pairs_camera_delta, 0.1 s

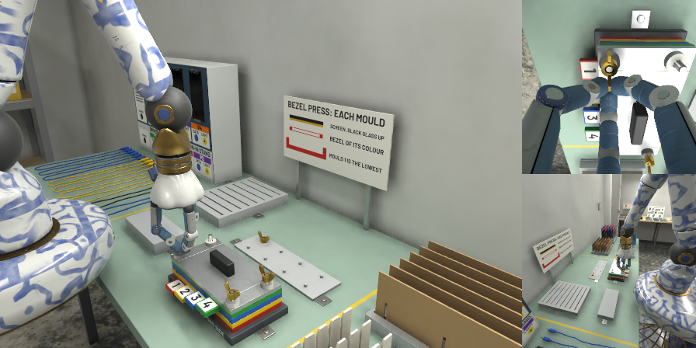R -144 131 734, 2 94 35, 99 -7 14, 0, tips 0 -8 146, 8 5 146, -5 3 146. Base. Camera 473, -2 -94 -35

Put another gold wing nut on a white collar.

position x=+0 y=-1 z=+0 grip=+6 thumb thumb_x=+0 thumb_y=-3 thumb_z=+0 index index_x=+3 index_y=+2 index_z=+0 middle middle_x=-3 middle_y=+2 middle_z=+0 | base forward=+0 left=+0 turn_left=+0.0
